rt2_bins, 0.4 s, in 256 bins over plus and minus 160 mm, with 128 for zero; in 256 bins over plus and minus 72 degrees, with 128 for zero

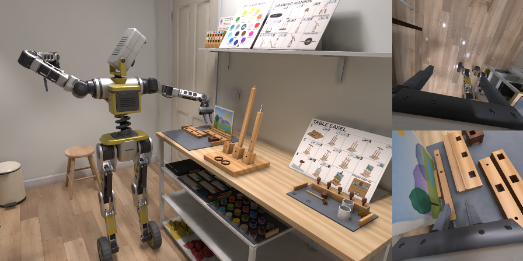R 7 -681 73, -60 7 -80, 11 99 1, 34. L 382 315 329, 0 0 -100, 0 -100 0, 110. Base. Camera -1636 492 612, 80 -52 -29, -53 -85 3

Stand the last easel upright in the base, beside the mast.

0 144 112 117 128 133 135 175 128 128 128 128 128 128 0 128 128 128
